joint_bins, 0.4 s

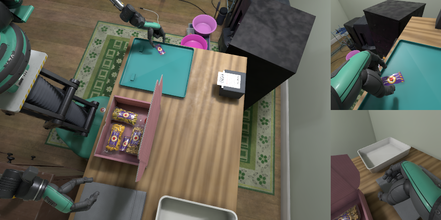R joints -10 27 22 133 27 -70 69, 459 -338 1044, 54 46 -71, 66 -76 1, 34, tips 15 22 125, 21 71 125, 4 71 125, -12 72 122, -28 74 109. L joints 66 80 -96 99 26 -31 118, 512 424 883, 34 -34 -88, -70 -71 1, 32, tips 15 -14 124, 15 -79 125, 6 -44 74, -10 -40 66, -22 -39 59. Torso joints 333. Base. Camera 679 -238 1703, -5 32 -95, 98 21 2

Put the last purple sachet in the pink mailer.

128 128 128 128 128 128 128 92 128 128 128 128 128 128 128 128 128 128 128 128 128 128 128 115 120 129 113 111 143 143 85 128 128 128 128 128 128 128 128 128 128 128 128 128 128 128 128 128 128 128
